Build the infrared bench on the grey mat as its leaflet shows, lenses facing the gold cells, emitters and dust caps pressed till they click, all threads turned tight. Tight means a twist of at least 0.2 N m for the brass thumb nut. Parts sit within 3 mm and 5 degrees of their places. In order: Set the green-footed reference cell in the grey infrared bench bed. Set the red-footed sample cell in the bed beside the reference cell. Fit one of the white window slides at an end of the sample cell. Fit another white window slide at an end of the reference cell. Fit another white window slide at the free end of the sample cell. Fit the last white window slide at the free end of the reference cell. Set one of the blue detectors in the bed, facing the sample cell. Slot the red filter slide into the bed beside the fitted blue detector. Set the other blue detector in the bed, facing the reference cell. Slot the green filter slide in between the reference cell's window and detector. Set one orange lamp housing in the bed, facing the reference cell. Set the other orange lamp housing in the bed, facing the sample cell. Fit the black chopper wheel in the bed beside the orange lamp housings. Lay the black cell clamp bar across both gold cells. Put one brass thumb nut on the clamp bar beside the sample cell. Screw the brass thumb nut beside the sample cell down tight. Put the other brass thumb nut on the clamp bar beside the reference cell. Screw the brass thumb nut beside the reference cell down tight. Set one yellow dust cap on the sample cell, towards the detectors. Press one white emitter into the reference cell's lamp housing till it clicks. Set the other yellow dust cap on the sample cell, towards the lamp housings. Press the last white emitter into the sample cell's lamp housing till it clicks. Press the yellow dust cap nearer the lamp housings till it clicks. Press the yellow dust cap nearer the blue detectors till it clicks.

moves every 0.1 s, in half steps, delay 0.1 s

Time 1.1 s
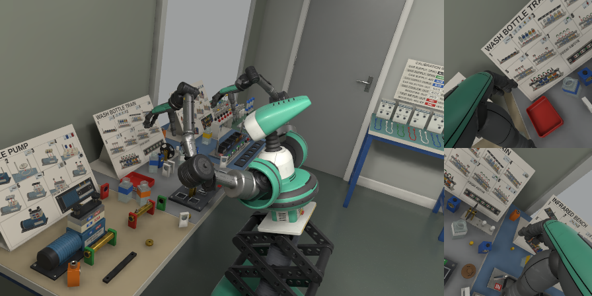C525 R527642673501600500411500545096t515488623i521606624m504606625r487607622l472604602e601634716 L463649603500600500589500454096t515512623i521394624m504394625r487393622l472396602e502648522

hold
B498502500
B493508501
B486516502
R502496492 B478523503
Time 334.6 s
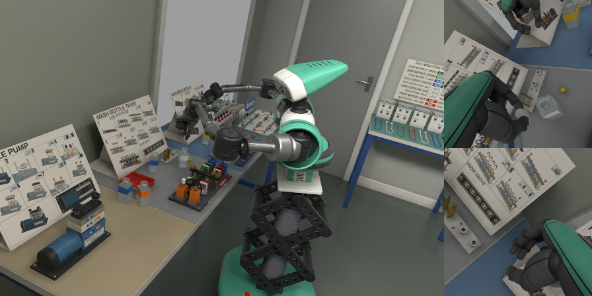C525 R491679700500600501401500512017t515531624i524563625m506563626r490540566l479539560e584628749 L488672642499600500539501408003t515467623i516441625m507455563r490457555l478458551e529630541

R520542393498532499500 L528490373499518498500
R518552399498530499500 L528492373499518498500
R517566409500526500500e423514452 L528494373499518498500e575504412
R516580427500522500500e435522453 L528498373499518498500e578502421
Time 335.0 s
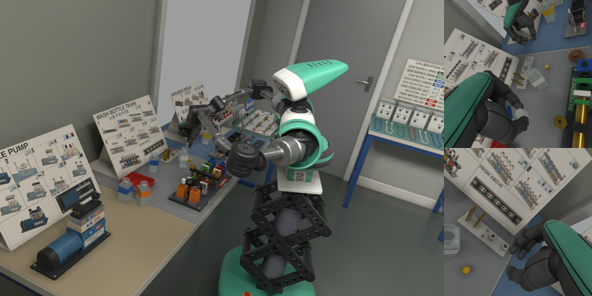C525 R495691679500600500405500533017t515531624i524563625m506563626r490540566l479539560e568630740 L494670616499600500527500404003t515467623i516441625m507455563r490457555l478458551e542632521

R512586447500516500500e448532457 L528502373501516498500e582504429
R507576469500510500500 L527508375501516498500e583504439
R504558487 L525512382499516498500e580502449
R501530498 L522518406499514498500
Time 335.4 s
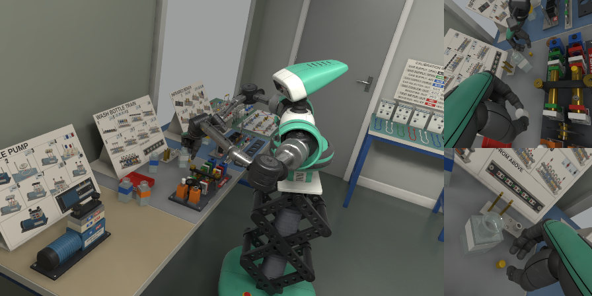C525 R497707671500600501409500540017t515531624i524563625m506563626r490540566l479539560e561637734 L500671587499600500514500401003t515467623i516441625m507455563r490457555l478458551e560633507

R500510500 L516522434499510498500
L507516464
L502506488
hold
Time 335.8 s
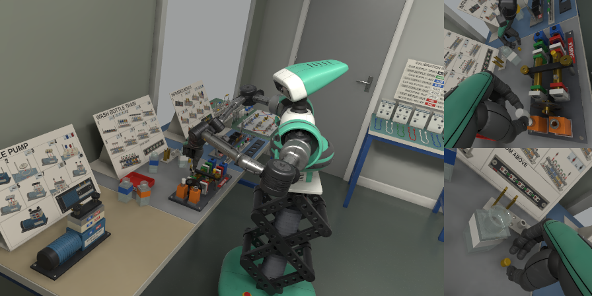C525 R497708671500600501408500540017t515531624i524563625m506563626r490540566l479539560e560637733 L501674581500600500511500401003t515467623i516441625m507455563r490457555l478458551e566633504

hold
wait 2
R499498502
hold
hold
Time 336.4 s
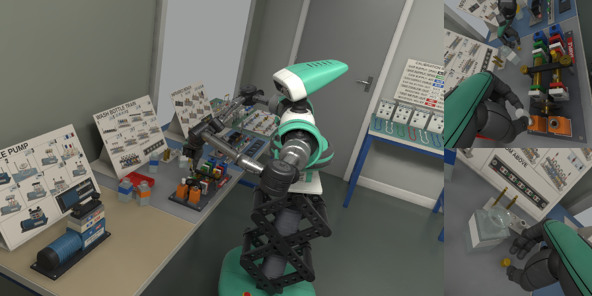C525 R496708671500600501408500540017t515531624i524563625m506563626r490540566l479539560e561637734 L501674581500600500511500401003t515467623i516441625m507455563r490457555l478458551e566633505

hold
R501502498
R501506498
R501510498
R500512500
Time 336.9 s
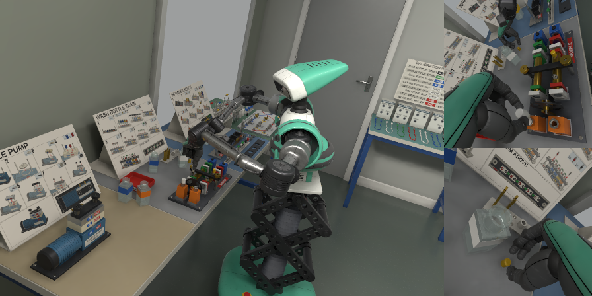C525 R496709671500600501408500540017t515531624i524563625m506563626r490540566l479539560e560638733 L501674581500600500511500401003t515467623i516441625m507455563r490457555l478458551e566633505

R500512500
R501510498
R501510498498500499500
R500512500
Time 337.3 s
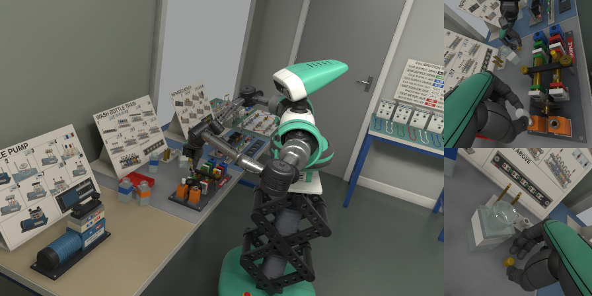C525 R496712671500600500408500540017t515531624i524563625m506563626r490540566l479539560e560639733 L501674581500600500511500401003t515467623i516441625m507455563r490457555l478458551e566633505

R499512502
R500510500
R500510500
R500512500
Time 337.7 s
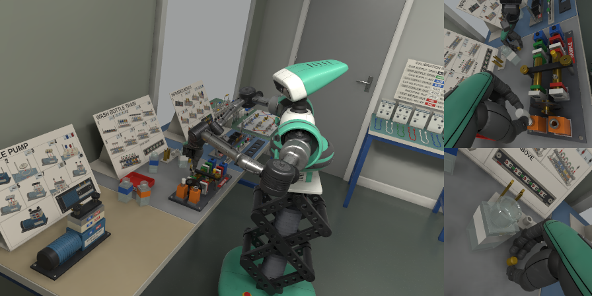C525 R496714671500600500408500540017t515531624i524563625m506563626r490540566l479539560e560640733 L501674581500600500511500401003t515467623i516441625m507455563r490457555l478458551e566633505

R500512500
R500510500
R500500500m500501500
hold
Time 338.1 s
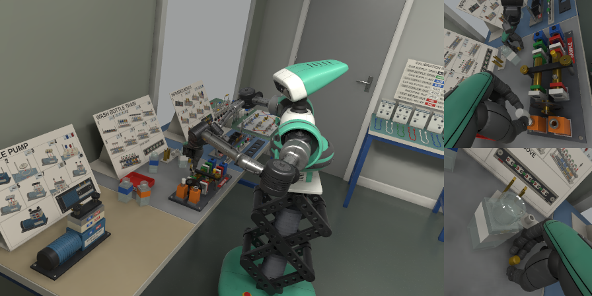C525 R496715671500600500408500540017t515531624i524563625m506563625r490540566l479539560e560641732 L501674581500600500511500401003t515467623i516441625m507455563r490457555l478458551e566633505

R500500500
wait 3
R500498500i500499500m500499500
R500496500t500504500i500495500m500495500
hold
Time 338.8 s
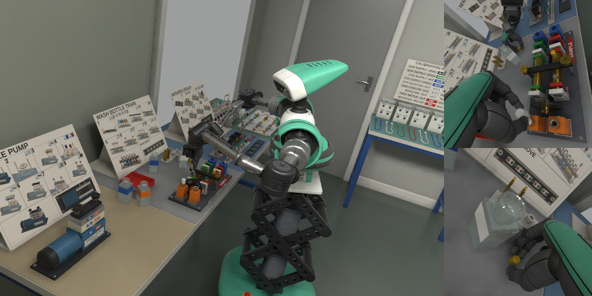C525 R496715671500600500408500540015t515532624i524561625m506562626r490540566l479539560e560641733 L501674581500600500511500401003t515467623i516441625m507455563r490457555l478458551e566633505

Rt500504500i500495500m500495500
Rt500504500i500495500m500495500
Rt500499500i500494500m500494500
Rt500503499i499498499m500498499
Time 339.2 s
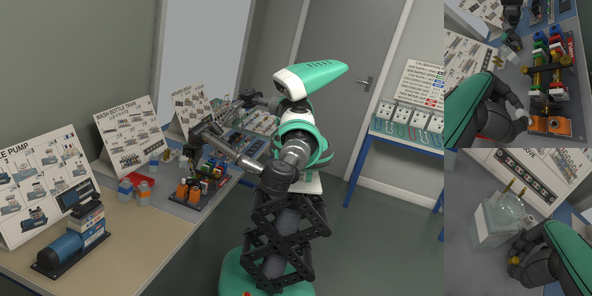C525 R496715671500600500408500540008t515533625i524555626m506555626r490540566l479539560e560641733 L501674581500600500511500401003t515467623i516441625m507455563r490457555l478458551e566633505

R502496501t501510497i499497498m500497497r500501498l500500498
R502472501t502518494i498496497m499495496r500500497
R500444500t502518494i498493497m499493496r500500497l501500497
R500414500t501516495i498492497r500500497
